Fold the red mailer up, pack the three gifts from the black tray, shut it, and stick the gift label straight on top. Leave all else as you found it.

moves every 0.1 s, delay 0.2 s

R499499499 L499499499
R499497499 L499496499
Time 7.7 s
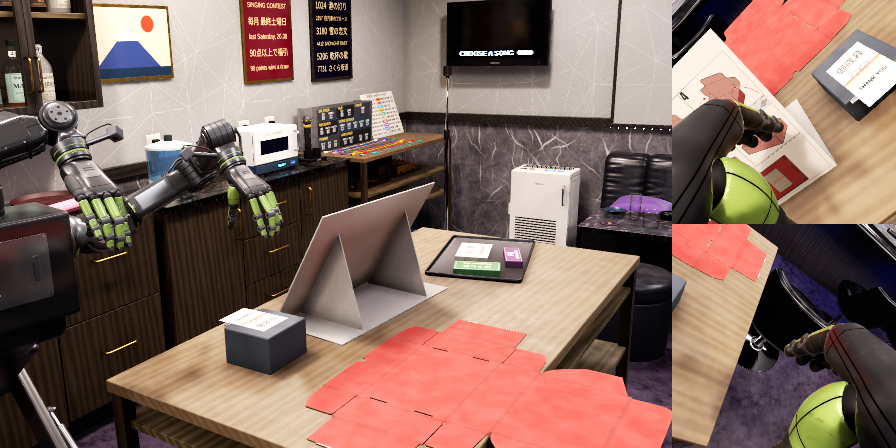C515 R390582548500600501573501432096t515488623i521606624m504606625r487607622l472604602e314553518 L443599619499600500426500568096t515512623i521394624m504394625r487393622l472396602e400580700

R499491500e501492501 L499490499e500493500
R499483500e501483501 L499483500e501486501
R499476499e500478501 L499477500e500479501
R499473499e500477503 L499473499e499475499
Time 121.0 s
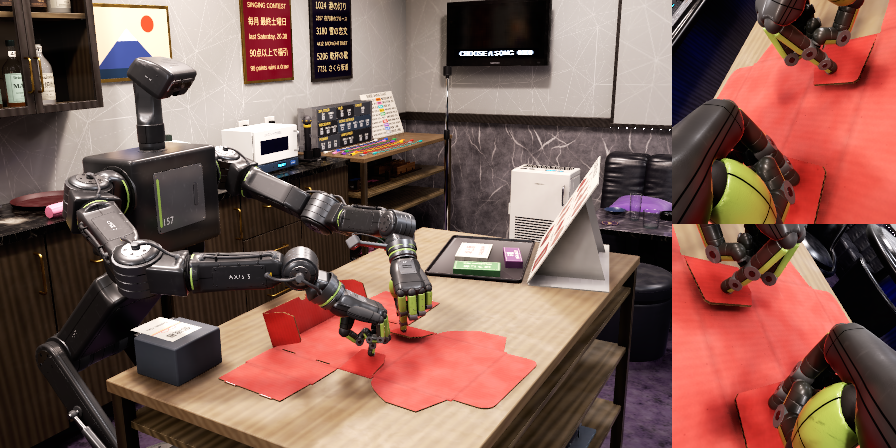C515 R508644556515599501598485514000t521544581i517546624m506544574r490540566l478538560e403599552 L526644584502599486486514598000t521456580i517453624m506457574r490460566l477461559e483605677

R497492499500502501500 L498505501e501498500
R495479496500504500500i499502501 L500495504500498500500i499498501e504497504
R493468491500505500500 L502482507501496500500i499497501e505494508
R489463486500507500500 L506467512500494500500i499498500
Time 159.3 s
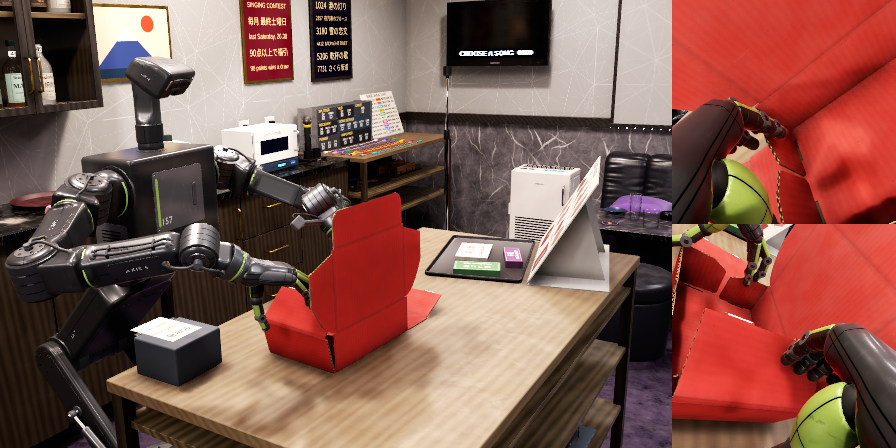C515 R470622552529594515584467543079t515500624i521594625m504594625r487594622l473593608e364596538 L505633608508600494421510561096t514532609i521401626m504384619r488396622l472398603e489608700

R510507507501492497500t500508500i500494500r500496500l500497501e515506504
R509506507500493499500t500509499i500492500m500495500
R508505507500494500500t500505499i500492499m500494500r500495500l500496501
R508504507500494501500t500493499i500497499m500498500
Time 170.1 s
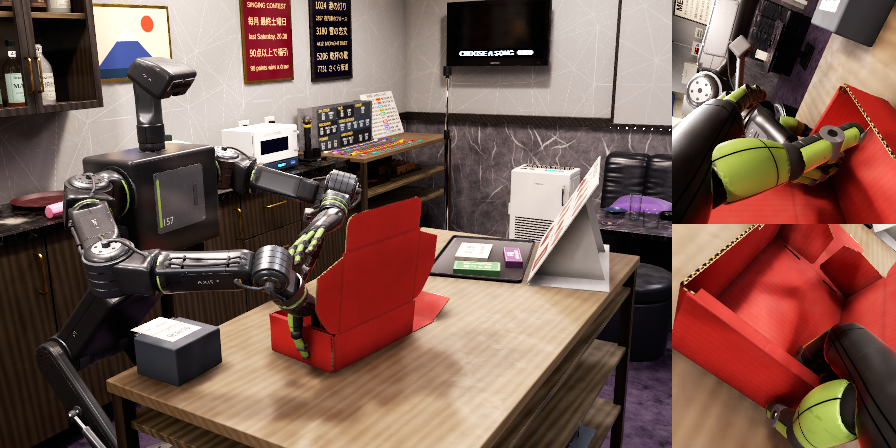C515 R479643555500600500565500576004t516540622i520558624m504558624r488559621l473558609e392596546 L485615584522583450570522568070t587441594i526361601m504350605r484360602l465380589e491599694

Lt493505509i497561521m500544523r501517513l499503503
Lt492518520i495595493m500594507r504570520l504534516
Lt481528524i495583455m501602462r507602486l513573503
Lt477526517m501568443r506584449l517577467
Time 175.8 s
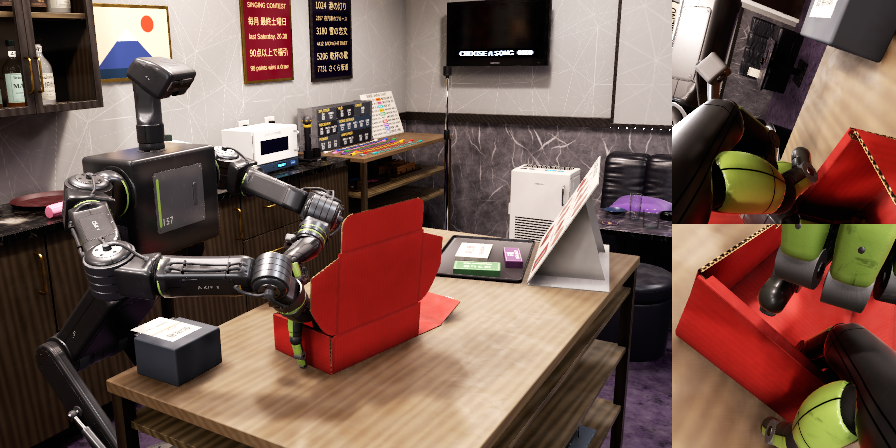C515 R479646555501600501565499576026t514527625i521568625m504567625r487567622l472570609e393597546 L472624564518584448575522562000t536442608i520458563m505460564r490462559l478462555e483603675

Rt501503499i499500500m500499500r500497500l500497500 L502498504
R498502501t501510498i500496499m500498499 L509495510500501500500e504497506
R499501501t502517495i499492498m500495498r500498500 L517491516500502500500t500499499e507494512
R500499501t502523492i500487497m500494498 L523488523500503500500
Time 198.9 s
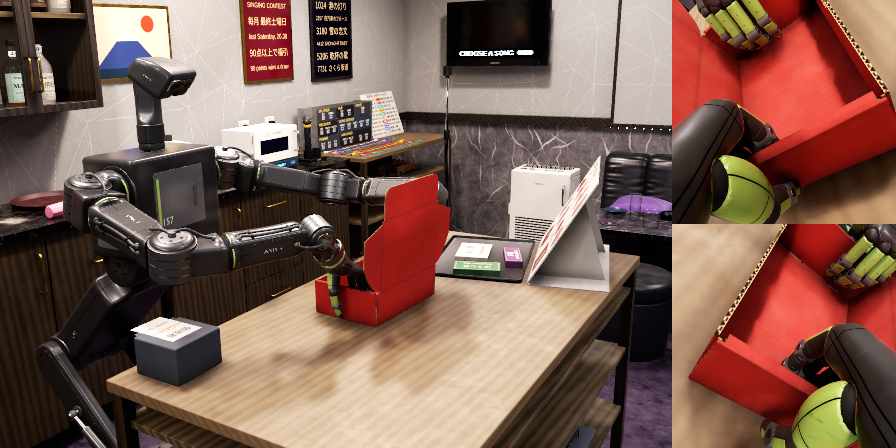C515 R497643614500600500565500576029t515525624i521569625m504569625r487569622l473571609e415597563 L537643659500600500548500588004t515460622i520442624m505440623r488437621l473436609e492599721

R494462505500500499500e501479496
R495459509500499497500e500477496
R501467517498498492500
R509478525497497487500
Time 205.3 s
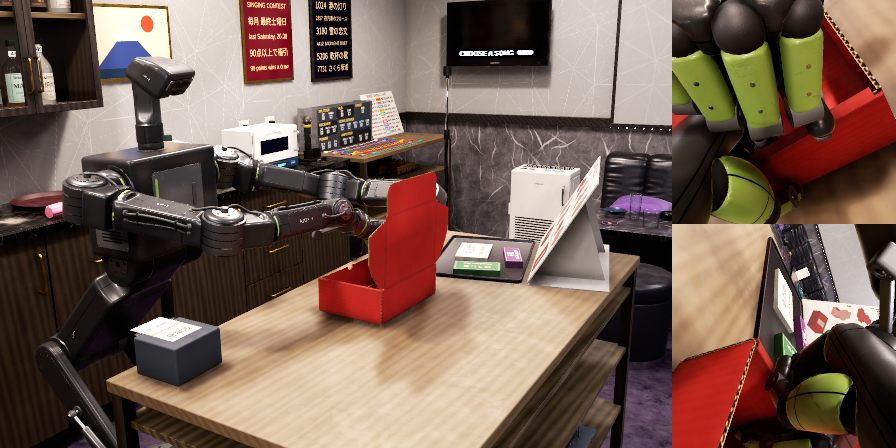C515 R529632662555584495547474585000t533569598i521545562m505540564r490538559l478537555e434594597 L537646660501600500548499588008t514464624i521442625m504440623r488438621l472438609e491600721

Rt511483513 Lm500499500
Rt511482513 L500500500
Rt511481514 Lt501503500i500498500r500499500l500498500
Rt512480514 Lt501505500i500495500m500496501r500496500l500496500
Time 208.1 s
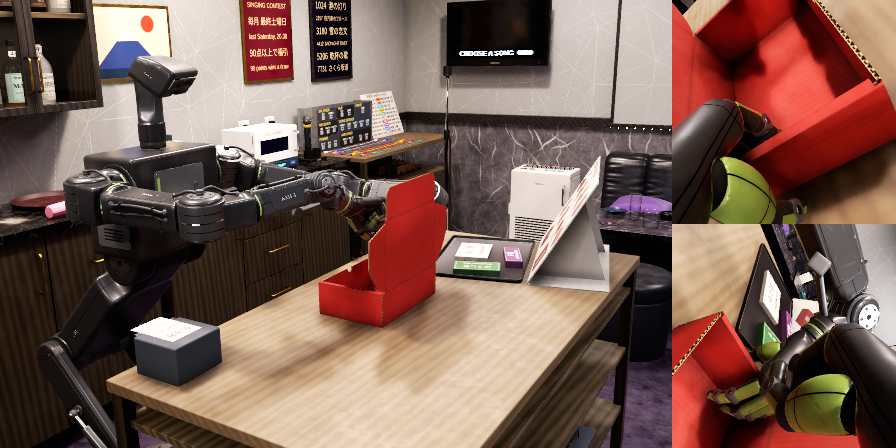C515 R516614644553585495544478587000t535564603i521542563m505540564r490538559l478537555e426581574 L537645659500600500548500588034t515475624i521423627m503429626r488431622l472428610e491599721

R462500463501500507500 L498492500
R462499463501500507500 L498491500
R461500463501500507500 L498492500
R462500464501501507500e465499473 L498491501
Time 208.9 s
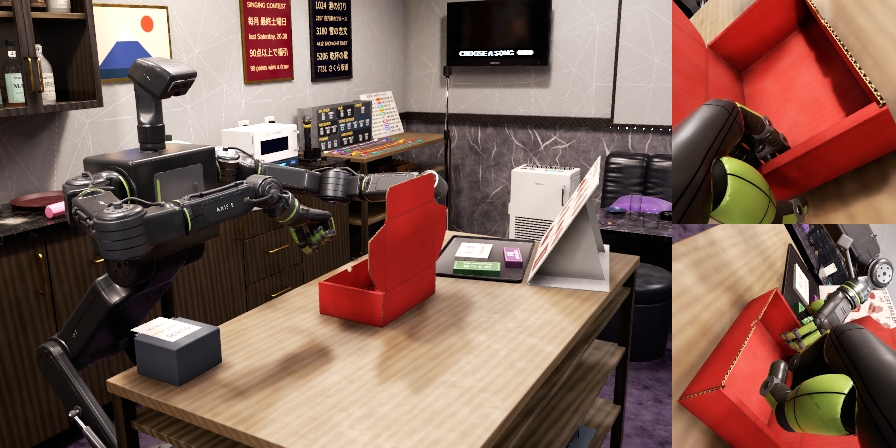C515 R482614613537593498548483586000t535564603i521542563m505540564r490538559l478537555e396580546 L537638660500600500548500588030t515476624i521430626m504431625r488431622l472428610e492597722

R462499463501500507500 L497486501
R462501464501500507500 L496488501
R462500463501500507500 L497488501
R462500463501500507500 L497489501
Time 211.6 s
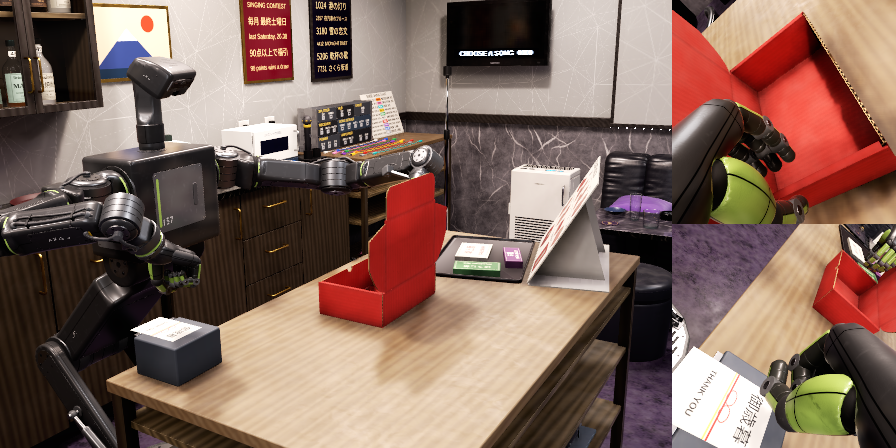C515 R417615555504600506554493584000t535564603i521542563m505540564r490538559l478537555e333580541 L534624662500600500548500588030t515476624i521430626m504431625r488431622l472428610e492591726

Rt486417512i502578543m499560550r497541554l497519545
Rt485422494i503578520m499580533r494582543l491562545
Rt485445481i498551495m499567507r495581518l488587514
Rt493474485i498523490m500535494r501552495l492568489
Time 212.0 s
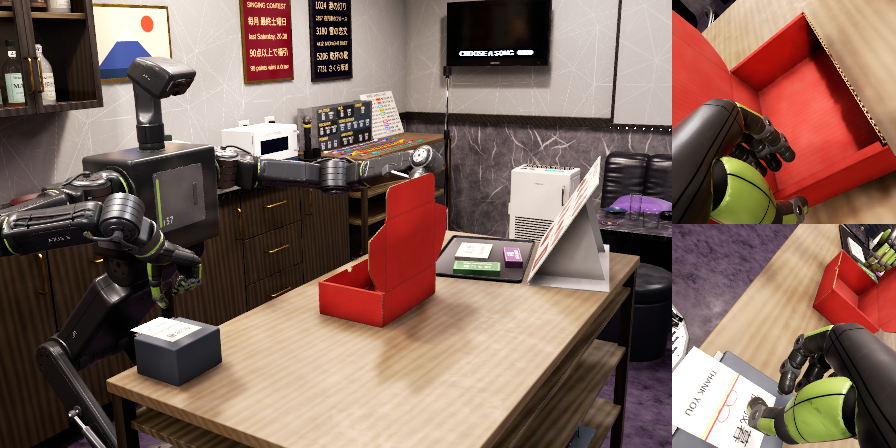C515 R417615555504600506554493584031t531519626i523572615m505558603r489543590l479535574e333580541 L534624662500600500548500588030t515476624i521430626m504431625r488431622l472428610e492591726

Rt495490491i498511494m500516493l499530483
Rt498497496m500508496r502511494l502509490
R499504501l502505493
R498514503
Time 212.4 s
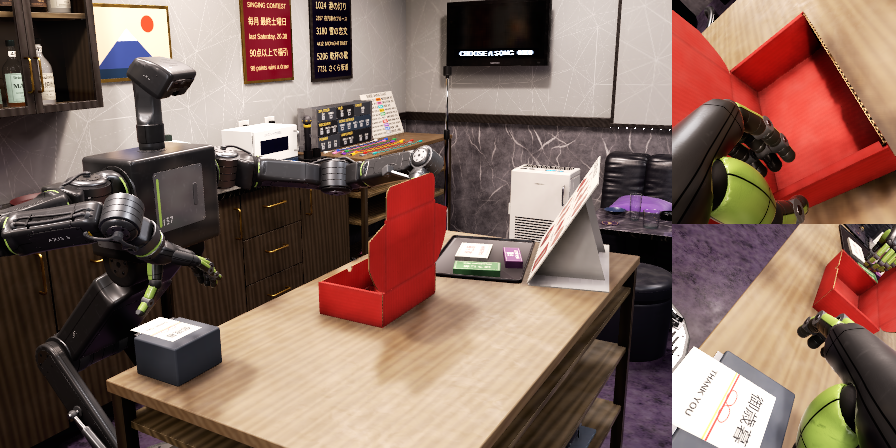C515 R417615555504600506554493584096t516464608i521628608m504625611r487623609l467620590e333580541 L534624662500600500548500588030t515476624i521430626m504431625r488431622l472428610e492591726

R497523504l500501499
R497528504
R497526504
R498521503l500501500
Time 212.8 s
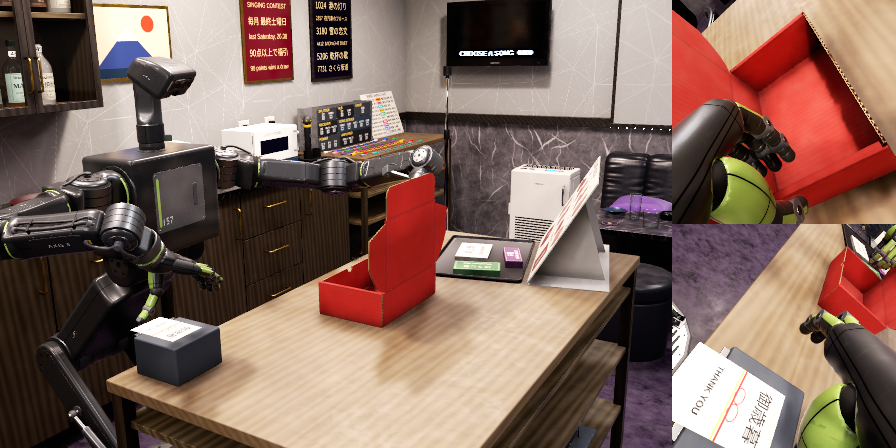C515 R417621556504600506554493584096t515463606i521630607m504630608r487631605l469624583e332581541 L534624662500600500548500588030t515476624i521430626m504431625r488431622l472428610e492591726

R499517501
R499516501l500501499
R499512501
hold
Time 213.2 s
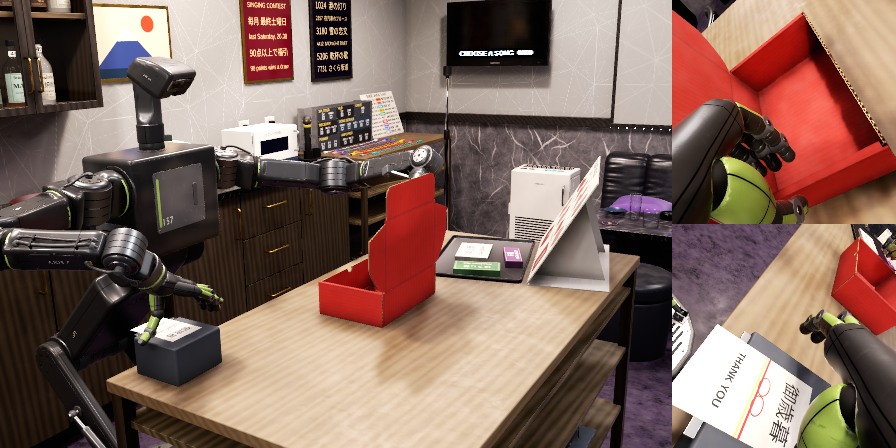C515 R416632557504600506554493584096t515463606i521630607m504630608r487631605l469624584e331583541 L534624662500600500548500588030t515476624i521430626m504431625r488431622l472428610e492591725

hold
hold
Rt500505505i500495504m500495504r500495504l502496505
hold
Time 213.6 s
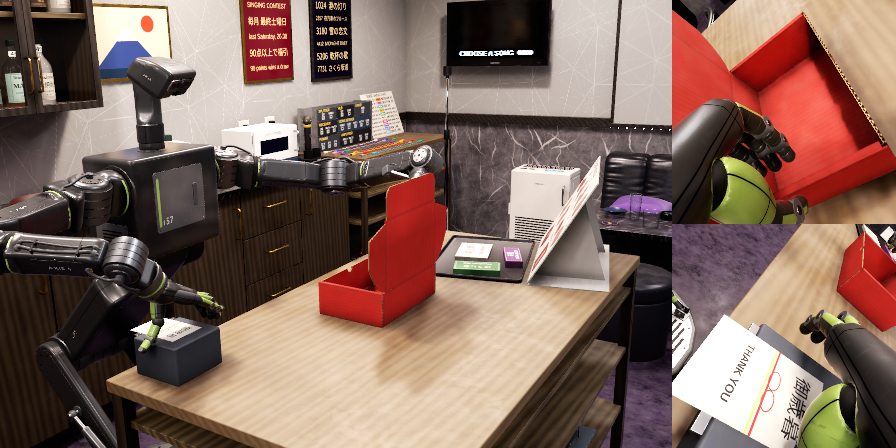C515 R416635557504600505554493584096t515463606i521630607m504630608r487631605l469625583e331583541 L534624662500600500548500588030t515476624i521430626m504431625r488431622l472428610e492591725

Ri500495504m500496504r500495504l501495505
Rt500505504i500496504m500496504r500496504l501495505
Ri500496504m500496504r500496504l501496504
Rt500505504i500495504m500495504r500496504l501498502
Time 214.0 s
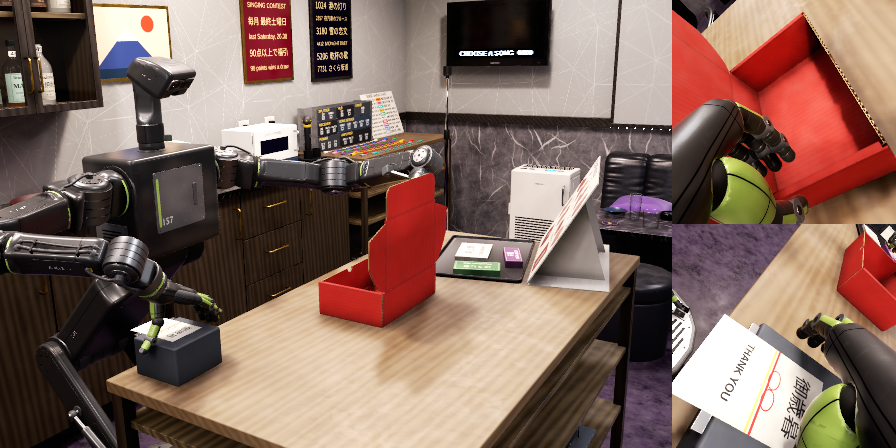C515 R416635557504600505554494584096t515466609i521625611m504625612r487626609l471620589e331583541 L534624662500600500548500588030t515476624i521430626m504431625r488431622l472428610e492591725

Rt499506504i500494505m500495504r500494504l501497503
Rt499503502i500494504m500495504r500494504l500496503
R500500501t499499499i500494504m500495504r500494504l500496503
Ri500492504m500494503r500495503l500496503
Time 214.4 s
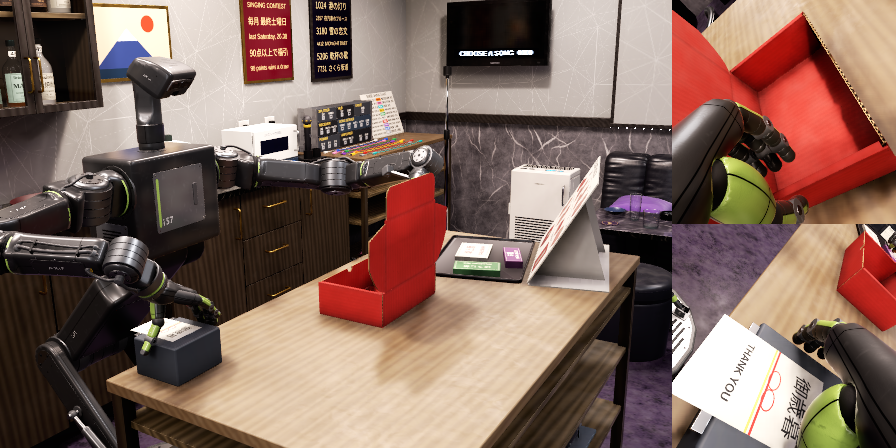C515 R416635557504600505554494584096t516469612i521619617m504620617r487620614l472616593e331583541 L534624662500600500548500588030t515476624i521430626m504431625r488431622l472428610e492591725

Ri500494504m500494504r500495503l500496504
Ri500494503m500494503r500495503l500494505
Ri500500499m500495503r500495503
Ri500499500m500494503r500495503l500496503
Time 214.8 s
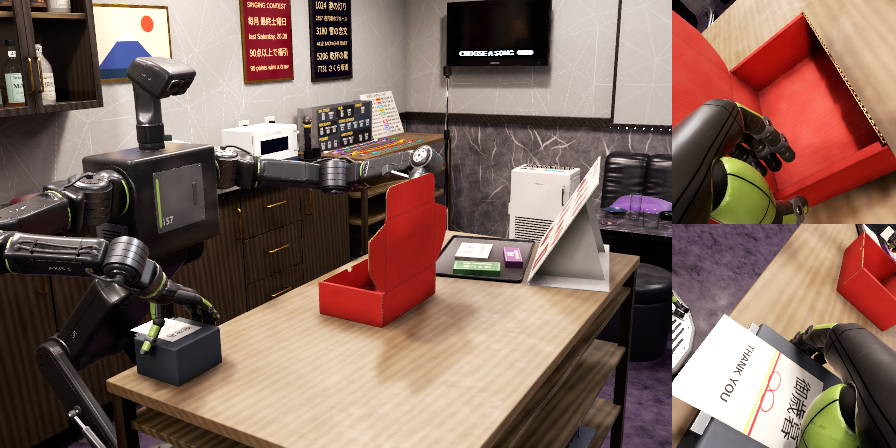C515 R416635557504600506554493584096t516467611i521613621m504613622r487613618l472611597e331583541 L534624662500600500548500588030t515476624i521430626m504431625r488431622l472428610e492591725

Rm500495502r500495502l500495503
Rt499502501m500499500l500497502
Rt499510506i500494502m500498500r500498501
Rt500520510i500488503m500494500r500498501
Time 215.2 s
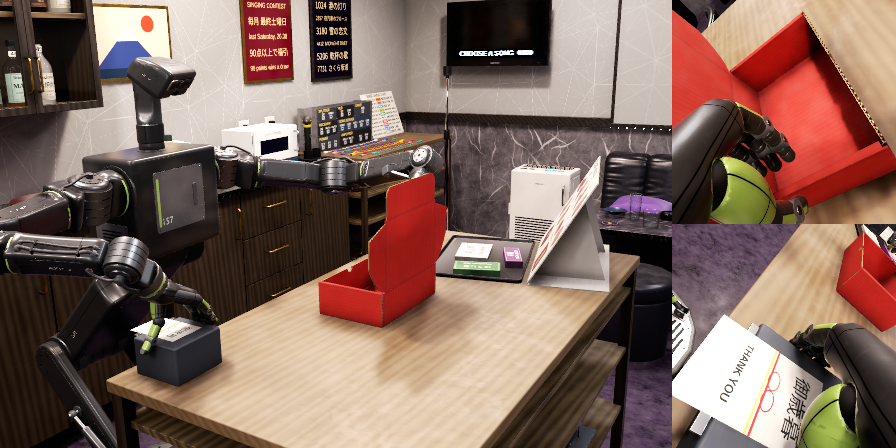C515 R416635557504600506554493584096t516467610i521613620m504608625r487608621l472604602e331583541 L534624662500600500548500588030t515476624i521430626m504431625r488431622l472428610e492591725

Rt500526511i500484504m500491501r500496501
Rt499518507m500489501r500492502
Ri499485505m500488502
Rt499515505i499484505
Ri499483505
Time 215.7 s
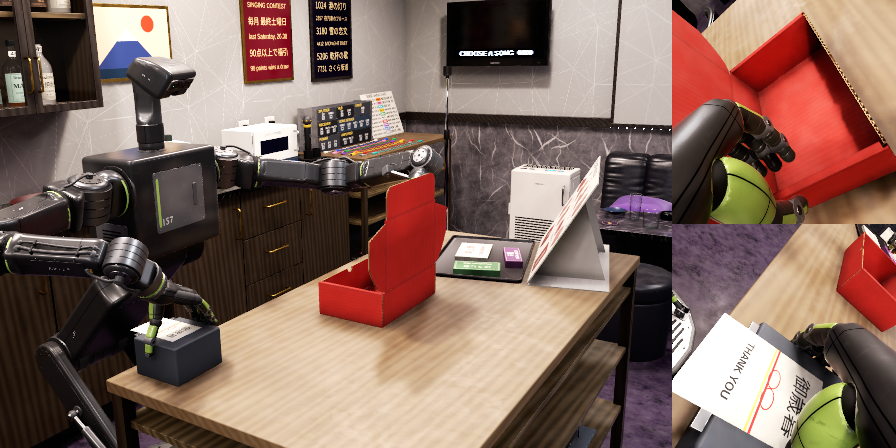C515 R416635557504600506554493584096t516478618i521611621m504609624r487610620l472604602e331583541 L534624661500600500548500588030t515476624i521430626m504431625r488431622l472428610e492591725

L499499501
Rt498514504m500487502
R504501504
R513501506t498513504i500481505r501491502
R522501509
R530501511t497522506i498486504m499491501r499496501e523503494
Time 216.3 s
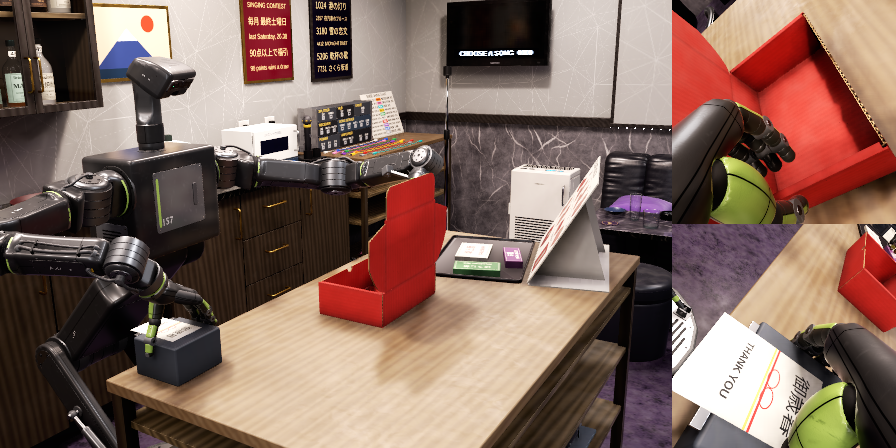C515 R417635556503600505553494584096t518478618i522611621m505609624r488609621l472604602e333584541 L534623661500600500548500588030t515476624i521430626m504431625r488431622l472428610e492591725

R535501512t494523507r499496501e527503494
R535501510e527504495
R532501509e527504496
R531501508
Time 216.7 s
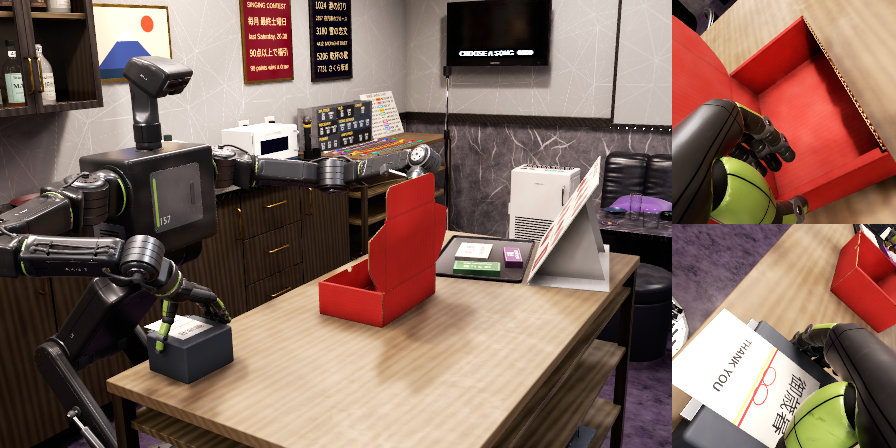C515 R424635559503600506554493584096t527477618i522611621m505608624r488607621l472604602e340584539 L533623661501600500548500588030t515476624i521430626m504431625r488431622l472428610e492591725

R531501508500500499500
R532501509
R533501509
R533501509
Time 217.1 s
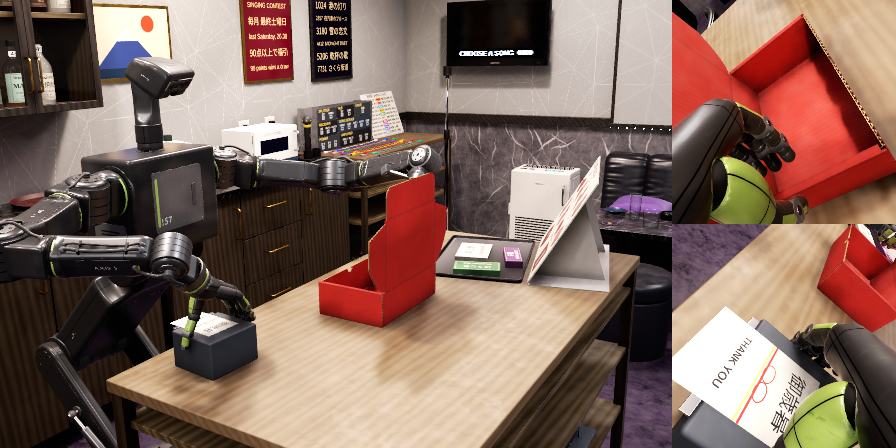C515 R437635561503600505554494584096t530477618i522611621m505608624r488607621l472604602e354586537 L533623662501600500548500588030t515476624i521430626m504431625r488431622l472428610e492591725

R532501509
R532501509
R531501509
R529501509
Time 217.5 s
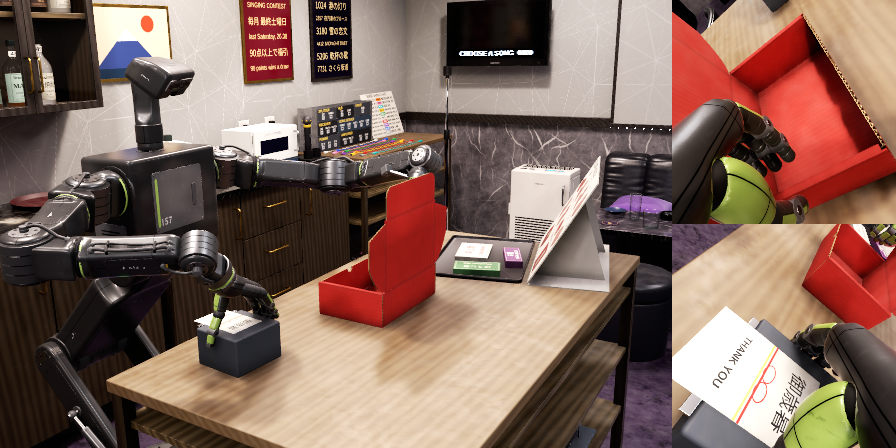C515 R447635563503600505554494584096t530477618i522611621m505608624r488607621l472604602e362587537 L534623662501600500548500588030t515476624i521430626m504431625r488431622l472428610e492591725

R523501507
R515501505
hold
hold
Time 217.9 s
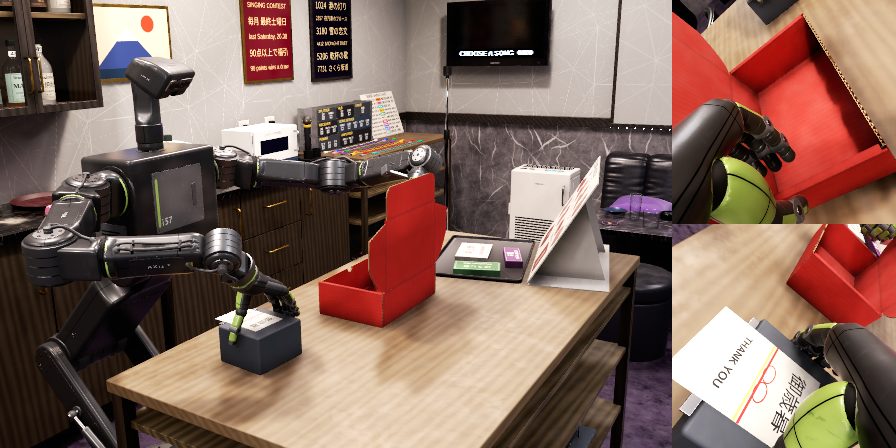C515 R457635566503600505554494584096t530477618i521611621m505608624r488607621l472604602e372588538 L534623662501600500548500588030t515476624i521430626m504431625r488431622l472428610e492591725

hold
R503501502t495512505i499492503m500496501r500498501
R501501502t499500500i500500501m500500501r500500501
R501501502t500498499i500502499m500502499r500502500l500502498
R501501502t499497497i500503497m500504497r500504498l500504497
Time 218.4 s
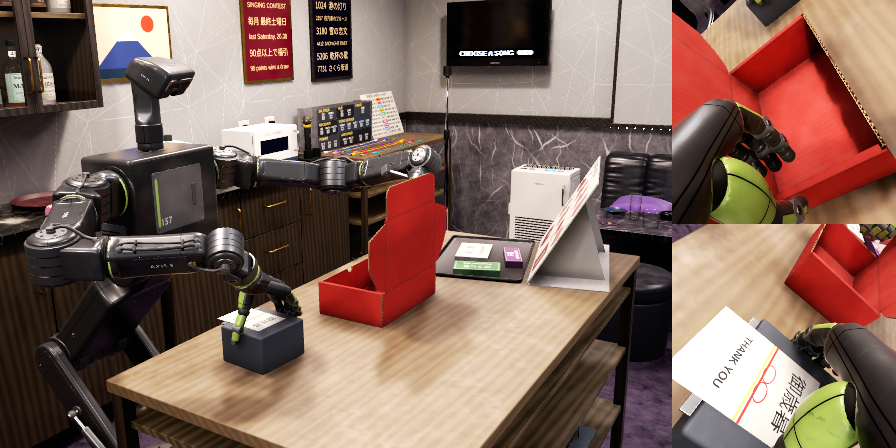C515 R457634566504600505554494584096t530477618i521612620m505608624r488607621l472604602e371588538 L534623662500600500548500588030t515476624i521430626m504431625r488431622l472428610e492591725

Rt495495495i500512491m500511492r500515490l500512491
Rt491488488i500516487m500519486r500523483l498519484
Rt482490487r500519486
Rt482495490m499511491
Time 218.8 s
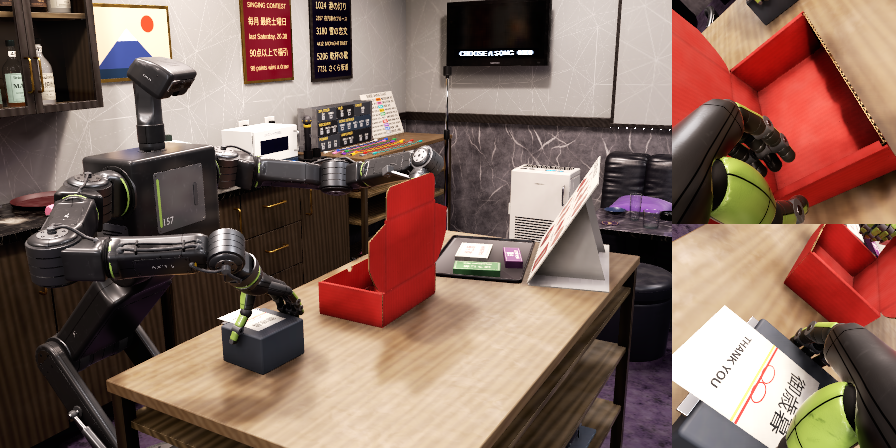C515 R457635566504600506554493584096t532471614i522617617m505613621r488612619l472609599e371588538 L534624662500600500548500588030t515476624i521430626m504431625r488431622l472428610e492591726

Rt485499494r500502497l499504495
R500498500t490500496i499500500 Lt500506500i500495500m500494500r500494500l500495500
R500489500 L499496500t500518500i500483500m500484500r500487500l500484500
R499479500t500498496e499489499 L499492500t500529500i500472500m500472500r500477501l499475496
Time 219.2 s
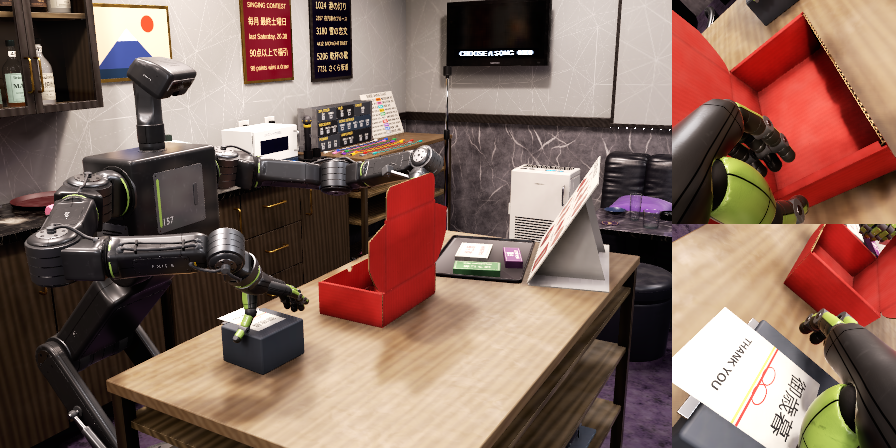C515 R457635566504600505554494584096t512463605i522630607m504630609r488631605l470624585e371588538 L534624662500600500548500588030t515476624i521430626m504431625r488431622l472428610e492591726

R497469501500501500500t507497499 L499489500t501528499i500472499m500473501r500474500l499475492
R494465501500503500500t509498500 L498488501t501521498m500478499r500479499l500484493
R483469502499507500500t508498501 L498486501i500492499r500487499
R471476504499512501500 L499484500i500496499r500492499
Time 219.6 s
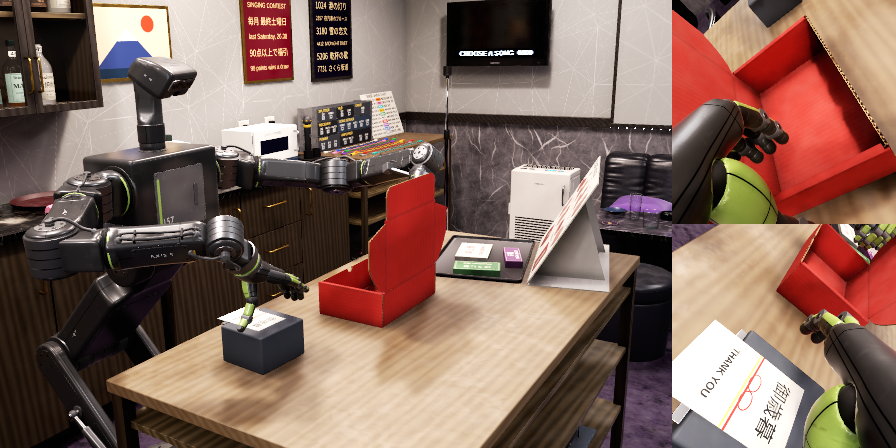C515 R457627566504600505555493583096t507465605i521629607m504630608r488631604l469625583e371584537 L534621662500600500548500588082t515501625i521404626m504405626r488408623l471404607e492590725

R463482504499516502500t502500501 L499483500
R460487504498517502500 L499483500
R460489504498517502500 L499486500
R463490504498516502500 L499488500
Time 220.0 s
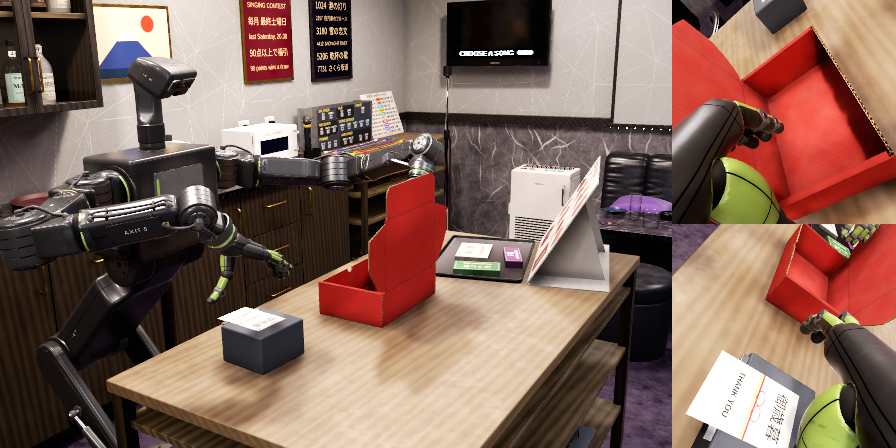C515 R446616568503600503568495573096t515463606i521629607m504630608r488631604l469625583e358580536 L534615662500600500548500588096t515512623i521395624m504394625r488394622l472396602e493588725

R470492504499513502500 L499489501
R478494503499510501500 L499491501
R489497502
R496498501
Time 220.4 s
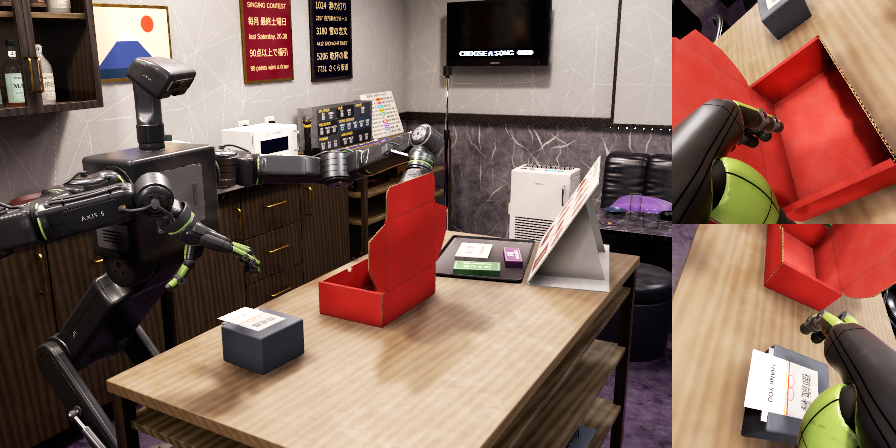C515 R431612570501600500583499555096t515464606i521629607m504630608r488631604l469625583e340578539 L534610662500600500548500588096t515512623i521394624m504394625r488393622l472396602e493585723

hold
hold
hold
B499506498
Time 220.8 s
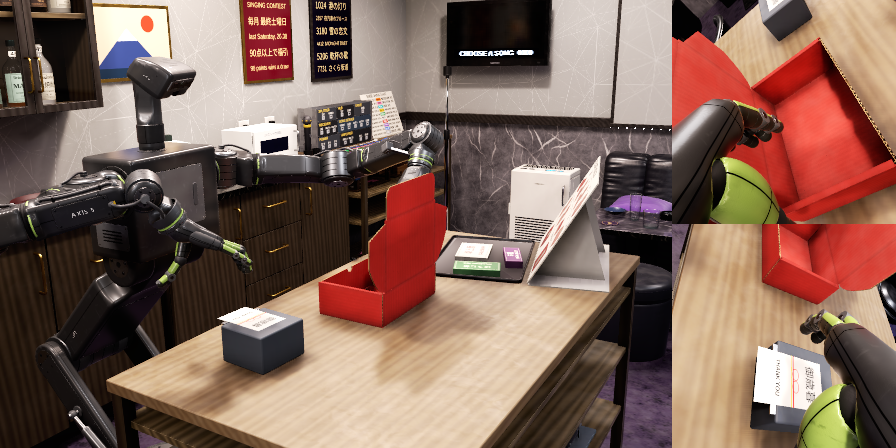C515 R428612570500600500586500552096t515464606i521629607m504630608r488631604l469625583e337578539 L534609662500600500548500588096t515512623i521394624m504394625r488393622l472396602e493585723

B498515495
B497526492
B496536489
B495544486
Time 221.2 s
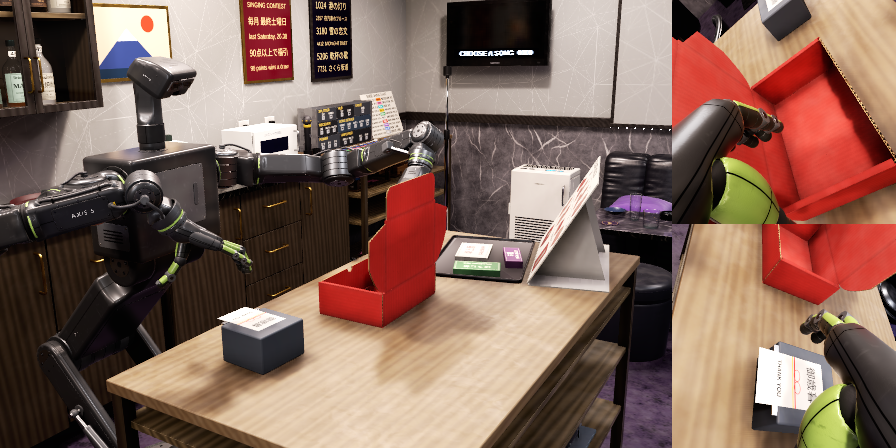C515 R428612571500600500586499551096t515464606i521629607m504630608r488631604l469625583e337578542 L534608662501600500548499588096t515512623i521394624m504394625r488393622l472396602e495585725

B494551483
R499500501500501500500 B493558481
B493561480
R500499501 B493563480
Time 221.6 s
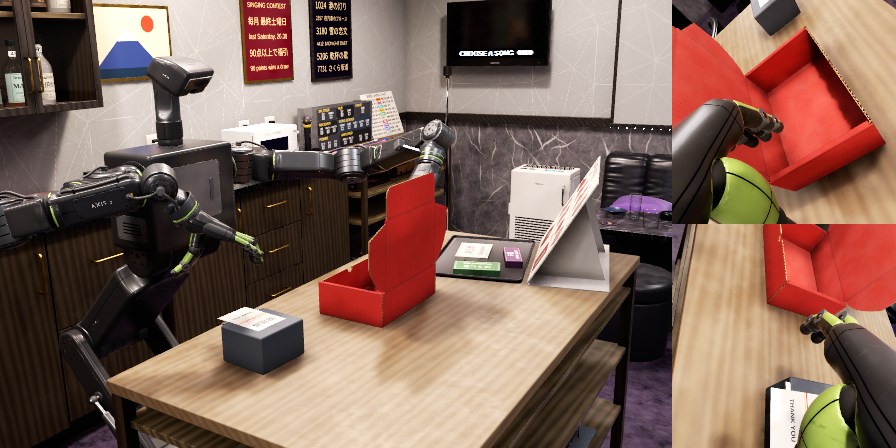C515 R432612587500600500588500548096t515464606i521629607m504630608r488631604l469625583e340578561 L543609674500600500552500586096t515512623i521394624m504394625r488393622l472396602e505585737

B493563480
B493562480
B493559481
B493553483
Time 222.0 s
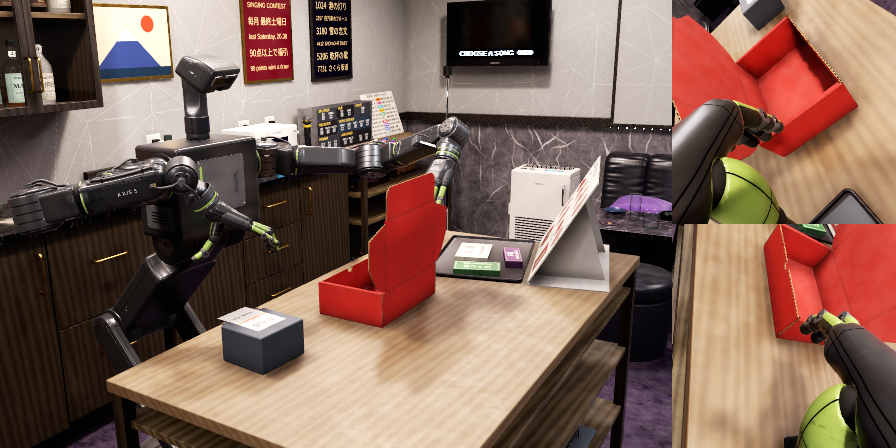C515 R439612609500600500591500541096t515464606i521629607m504630608r488631604l469625583e345578588 L554609688500600500557500582096t515512623i521394624m504394625r488393622l472396602e521585754

B494546485
B496538487
B497529490
B498518494
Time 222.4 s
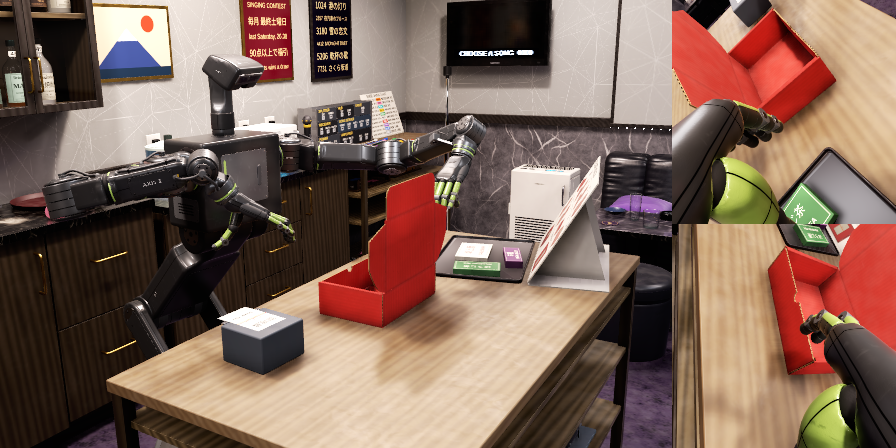C515 R446612628500600500593500537096t515464606i521629607m504630608r488631604l469625583e351578612 L566609701500600500561500579096t515512623i521394624m504394625r488393622l472396602e535585768

B499508498
hold
hold
hold
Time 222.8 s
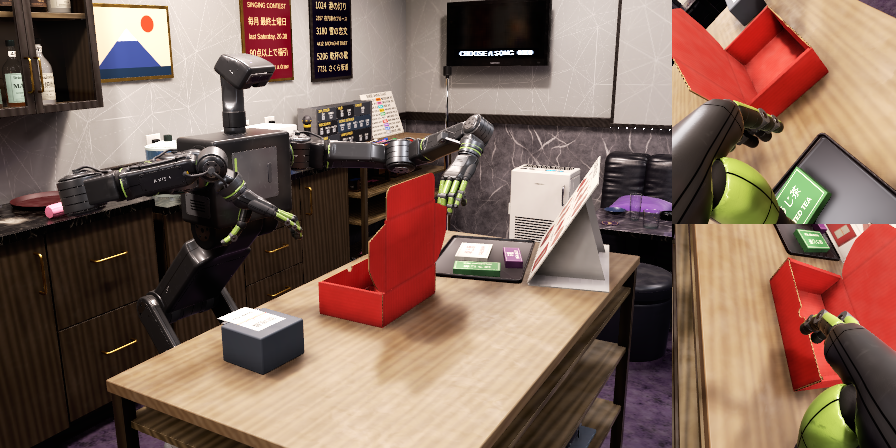C515 R449612635500600500594500535096t515464606i521629607m504630608r488631604l469625583e353578621 L570609705500600500563500578096t515512623i521394624m504394625r488393622l472396602e541585773

hold
L501501503500496500500
L502502504500492500500
L503504506500488500500
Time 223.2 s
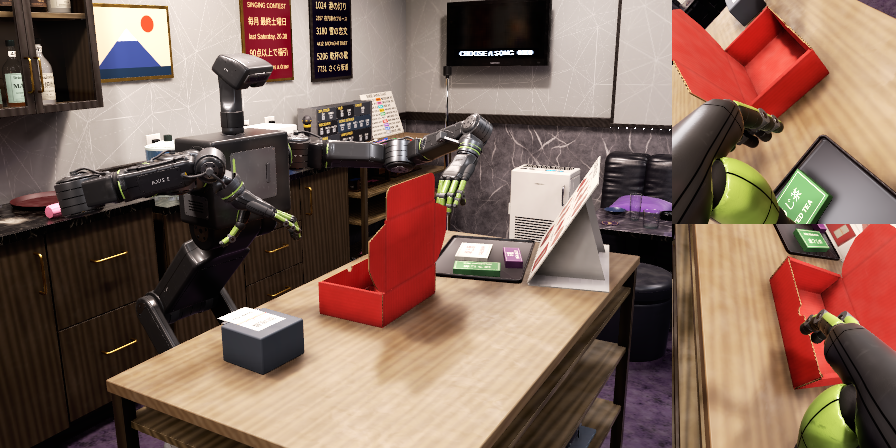C515 R448612634500600500594500535096t515464606i521629607m504630608r488631604l469625583e353578621 L569609705500600500563500578096t515512623i521394624m504394625r488393622l472396602e541585773

L504505507500485500500
L506506508500483500500
L506507508500482500500
L506507508500481500500
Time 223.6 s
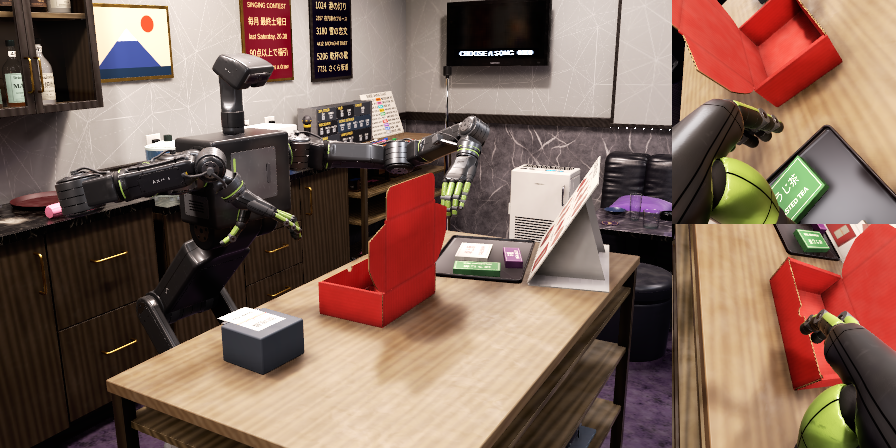C515 R448612634500600500594500535096t515464606i521629607m504630608r488631604l469625583e354578621 L571611707500600500549500587096t515512623i521394624m504394625r488393622l472396602e540587779

L505507508499481499500
L505506508499482499500
L506506508500482500500
L506507507500482500500
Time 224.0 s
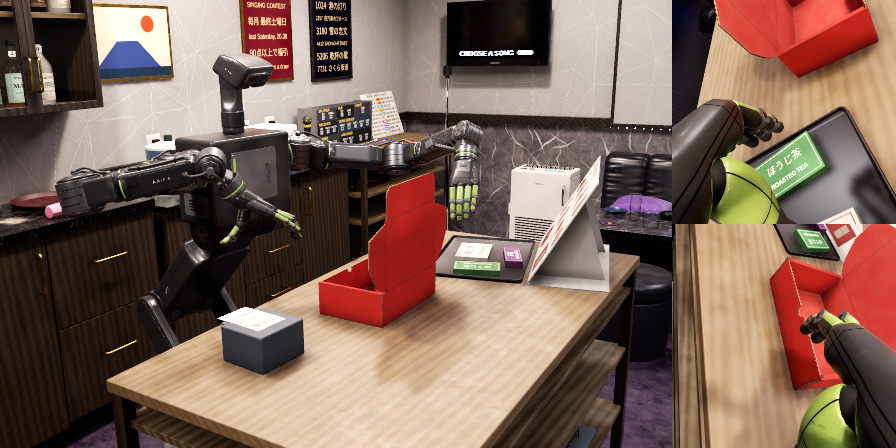C515 R448612634500600500594500535096t515464606i521629607m504630608r488631604l469625583e354578621 L574614710500600500522500598096t515512623i521394624m504394625r488393622l472396602e539589788

L505507507500482500500
L505507508500482500500e495499516
L506506509500481500500e495498515
L506506508500481499500e496498512
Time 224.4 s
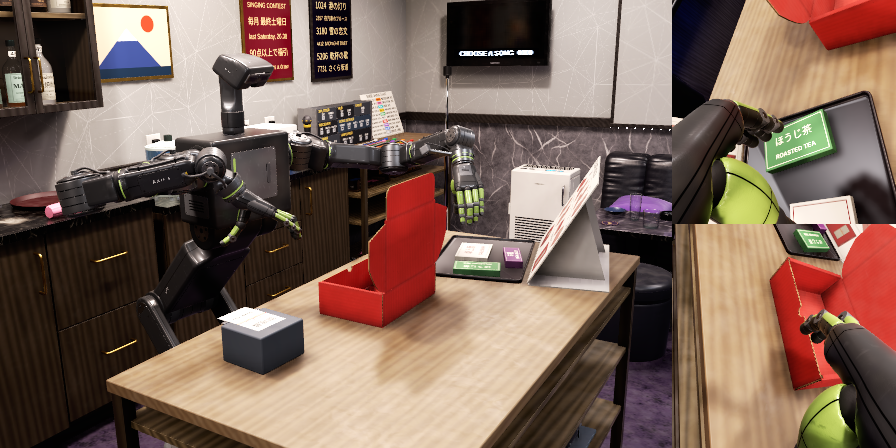C515 R448612634500600500594500535096t515464606i521629607m504630608r488631604l469625583e354578621 L577618713500600500495500600096t515512623i521394624m504394625r488393622l472396602e537591795

L505506507500482499500
L505507508500482500500
L506507508500482500500
L506506508500481500500
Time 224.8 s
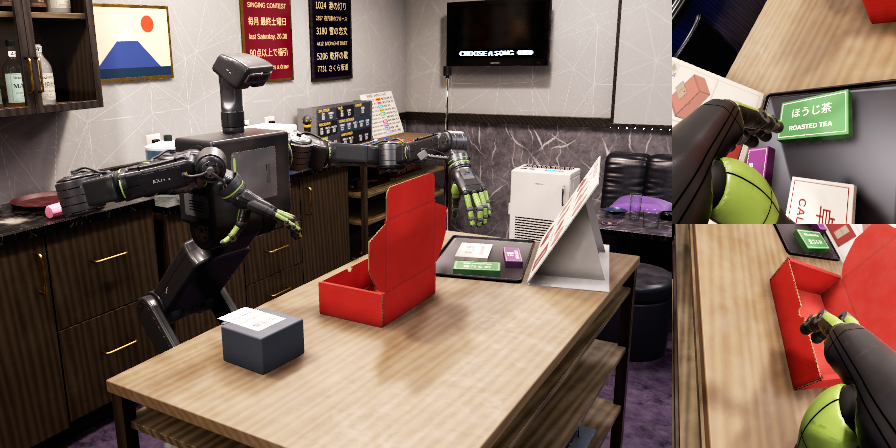C515 R449612634500600500594500535096t515464606i521629607m504630608r488631604l469625583e354578620 L580621716500600500467500594096t515512623i521394624m504394625r488393622l472396602e535590801

L505506508500481500500
L505507508500482500500
L505507508500482500500
L505506507500482499500
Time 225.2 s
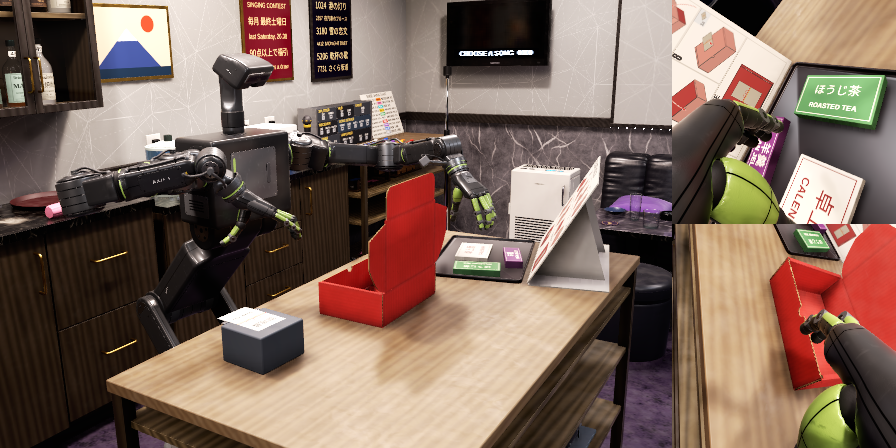C515 R449612634500600500594500535096t515464606i521629607m504630608r488631604l469625583e354578620 L583624719500600500442500581096t515512623i521394624m504394625r488393622l472396602e534590804

L505506507500482499500
L505507508500481500500
L505507508500481500500
L505506507500482500500
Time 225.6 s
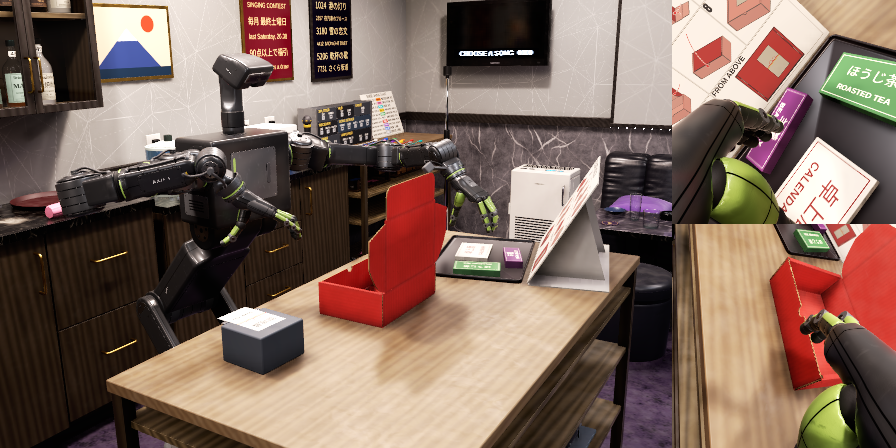C515 R449612634500600500594500535096t515464606i521629607m504630608r488631604l469625583e354578620 L586628722500600500422500562096t515512623i521394624m504394625r488393622l472396602e534591805

L504505506500484500500
L503504506501487500500
L502503505501491500500
L501501503500495499500
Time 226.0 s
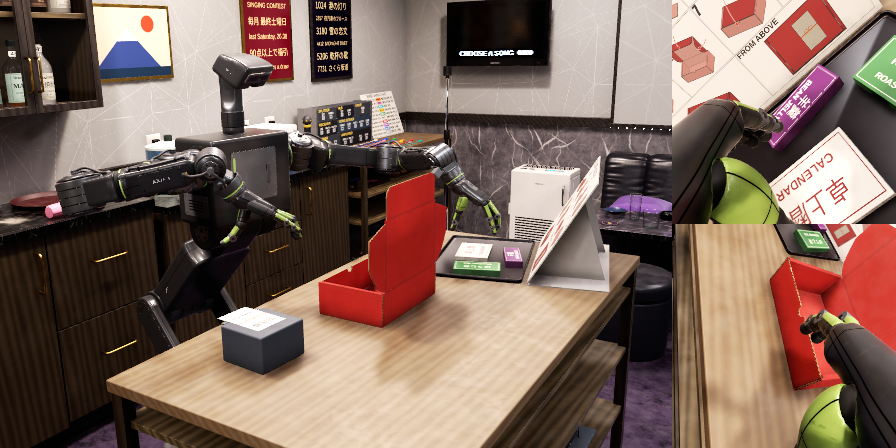C515 R449612634500600500594500535096t515464606i521629607m504630608r488631604l469625583e354578620 L588631725500600499408500539096t515512623i521394624m504394625r488393622l472396602e534592804

hold
L499499500500500500500
hold
L499500500
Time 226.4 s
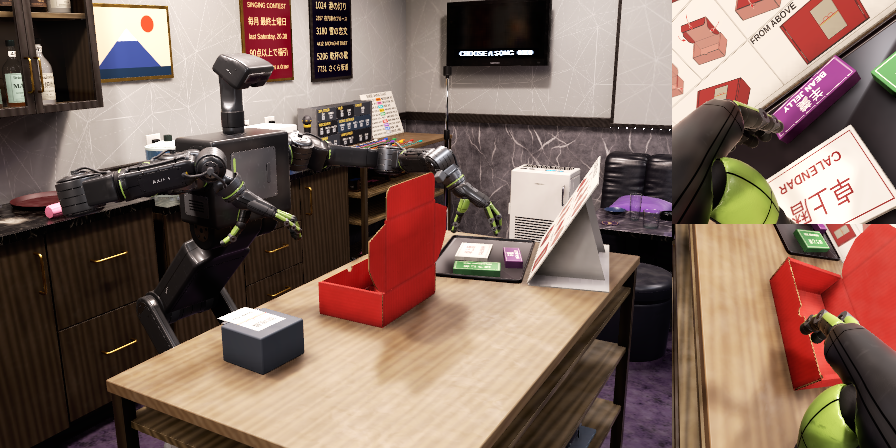C515 R449612634500600500594500535096t515464606i521629607m504630608r488631604l469625583e354578620 L589632726500600500405500531096t515512623i521394624m504394625r488393622l472396602e534593803

L499507501
L498516501
L498521500e499503501
L498521500500499500500
